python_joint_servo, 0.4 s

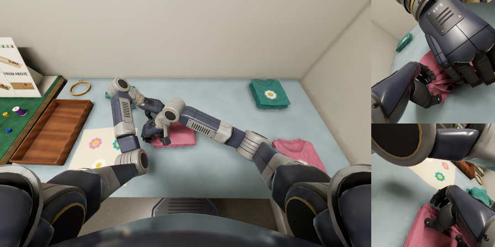R joints 2 45 -67 83 55 -69 -25, 376 142 42, 0 -5 -100, 0 100 -5, 41, tips 15 19 125, 21 74 126, 4 74 125, -12 75 121, -27 77 109. L joints -6 35 22 73 29 -111 -92, 494 142 42, 0 -6 -100, 0 100 -6, 41, tips 15 -19 125, 21 -75 126, 4 -75 126, -12 -75 122, -28 -77 109. Torso joints 583. Base. Head 0 58. Camera 103 1 630, 53 0 -85, 0 -100 0
right.servo_j([0.030, 0.781, -1.167, 1.444, 0.965, -1.211, -0.436])
right.gripper.move(0.041)
right.move_thumb(0.015, 0.019, 0.125)
right.move_index(0.021, 0.074, 0.126)
right.move_middle(0.004, 0.074, 0.125)
right.move_ring(-0.012, 0.075, 0.121)
right.move_little(-0.027, 0.077, 0.109)
left.servo_j([-0.110, 0.606, 0.388, 1.270, 0.507, -1.945, -1.603])
left.gripper.move(0.041)
left.move_thumb(0.015, -0.019, 0.125)
left.move_index(0.021, -0.075, 0.126)
left.move_middle(0.004, -0.075, 0.126)
left.move_ring(-0.012, -0.075, 0.122)
left.move_little(-0.028, -0.077, 0.109)
torso.move(0.583)
base.move(0.000, 0.000, 0.000)
head.move(-0.001, 1.012)

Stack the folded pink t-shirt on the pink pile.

right.servo_j([0.029, 0.781, -1.167, 1.442, 0.965, -1.210, -0.437])
left.servo_j([0.067, 0.581, 0.103, 1.270, 0.676, -1.888, -1.514])
left.move_index(0.021, -0.075, 0.125)
